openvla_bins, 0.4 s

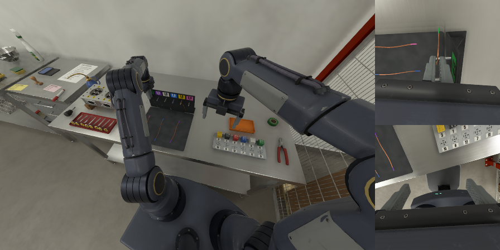R 125 -19 495, 0 60 80, 91 34 -25, 110. L -252 -192 837, 0 59 80, 36 -75 55, 7. Camera 1546, 0 -60 -80

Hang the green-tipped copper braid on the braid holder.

128 128 128 128 128 128 255 128 120 116 128 128 128 20
